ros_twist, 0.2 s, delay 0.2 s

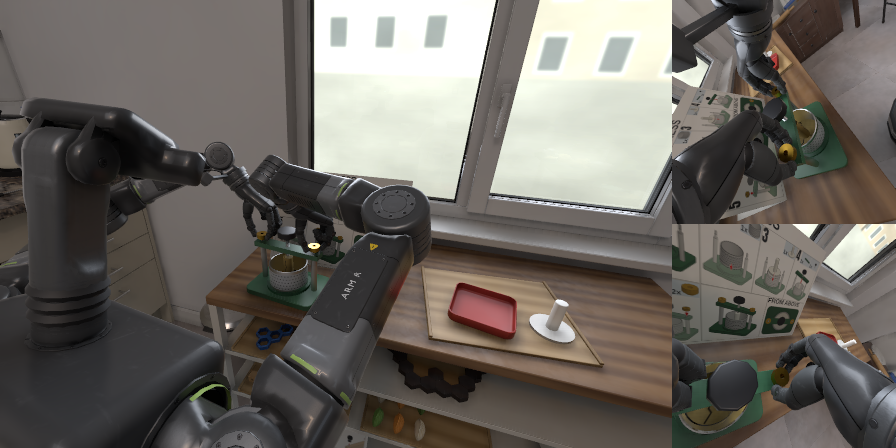R 584 -45 157, 0 0 -100, 79 -61 0, 25, tips 15 26 125, 24 66 126, 6 67 125, -10 40 66, -21 39 59. L 586 110 157, 0 0 -100, -18 98 0, 25, tips 15 -26 124, 24 -66 126, 7 -67 126, -10 -40 66, -22 -39 59. Base. Camera -25 -341 539, 84 33 -43, 38 -93 3

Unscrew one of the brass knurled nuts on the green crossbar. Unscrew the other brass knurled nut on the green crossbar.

right_twist: {linear: {x: -0.003, y: -0.005, z: 0.001}, angular: {x: 0.02, y: 0.00, z: 1.89}}
right_gripper: {position: 0.005}
right_thumb: {thumb_x: 0.006, thumb_y: 0.033, thumb_z: -0.019}
right_index: {index_x: -0.006, index_y: -0.022, index_z: -0.011}
right_middle: {middle_x: -0.005, middle_y: -0.018, middle_z: -0.010}
right_ring: {ring_x: 0.000, ring_y: 0.000, ring_z: -0.006}
right_little: {little_x: 0.005, little_y: 0.000, little_z: -0.001}
left_twist: {linear: {x: -0.003, y: -0.002, z: 0.004}, angular: {x: 0.00, y: 0.02, z: 1.91}}
left_gripper: {position: 0.006}
left_thumb: {thumb_x: 0.007, thumb_y: -0.033, thumb_z: -0.016}
left_index: {index_x: -0.005, index_y: 0.017, index_z: -0.010}
left_middle: {middle_x: -0.001, middle_y: 0.015, middle_z: -0.010}
left_ring: {ring_x: 0.000, ring_y: 0.000, ring_z: -0.005}
left_little: {little_x: 0.005, little_y: 0.000, little_z: -0.005}
cmd_vel: {linear: {x: 0.000, y: 0.000}, angular: {z: 0.00}}
